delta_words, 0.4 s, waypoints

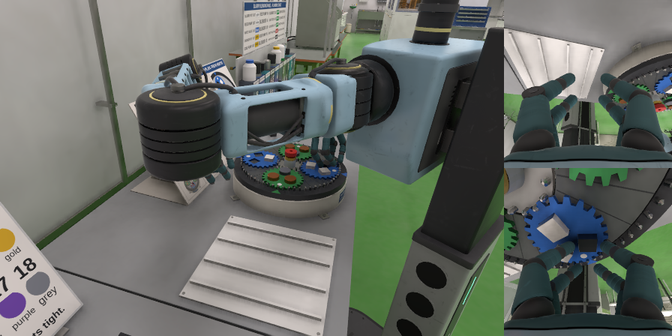R 239 410 830, 23 94 -24, 73 0 68, 34, tips 19 -26 131, 19 25 131, -19 16 128, -19 -16 128. L -61 347 640, 34 94 -4, 12 0 99, 34, tips 19 25 131, 19 -25 131, -19 -25 131, -19 25 131. Base. Camera 503, 1 47 88, 100 -3 0

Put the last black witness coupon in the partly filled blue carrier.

R right 0 tipaway 0 close 1t500501500i500501500m500509503r500492503 L down 1 tipaway 0 open 1t500501500i500500500m500500500r500500500 B500500500
